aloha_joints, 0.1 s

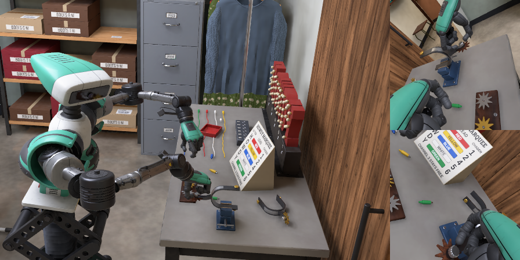R joints 119 57 -112 117 77 -44 32, 513 -118 110, 6 4 -100, 82 57 7, 13, tips 17 27 106, 18 67 107, 7 44 74, -10 41 65, -22 39 58. L joints 92 60 -74 111 100 -63 -14, 481 124 149, 1 -3 -100, -45 89 -3, 30, tips 16 -16 107, 16 -78 107, 6 -44 75, -10 -40 66, -22 -39 60. Torso joints 232. Base. Camera 438 -1522 1033, 4 91 -42, 100 -2 5
[1.599, 1.050, -1.294, 1.942, 1.745, -1.102, -0.244, 0.31, 0.016, -0.016, 0.107, 0.016, -0.078, 0.107, 0.006, -0.044, 0.075, -0.010, -0.040, 0.066, -0.022, -0.039, 0.060, 2.070, 1.002, -1.953, 2.039, 1.349, -0.776, 0.555, 0.13, 0.017, 0.027, 0.106, 0.018, 0.067, 0.107, 0.007, 0.044, 0.074, -0.010, 0.041, 0.065, -0.022, 0.039, 0.058, 0.232, 0.000, 0.000, 0.000]

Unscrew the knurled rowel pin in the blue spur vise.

[1.577, 1.049, -1.279, 1.942, 1.736, -1.103, -0.246, 0.31, 0.016, -0.015, 0.107, 0.015, -0.078, 0.108, 0.006, -0.043, 0.074, -0.010, -0.040, 0.066, -0.021, -0.039, 0.060, 1.972, 0.946, -1.843, 2.117, 1.020, -1.066, 1.144, 0.12, 0.017, 0.030, 0.106, 0.018, 0.064, 0.107, 0.007, 0.044, 0.073, -0.010, 0.040, 0.066, -0.022, 0.039, 0.059, 0.235, 0.000, 0.000, 0.000]
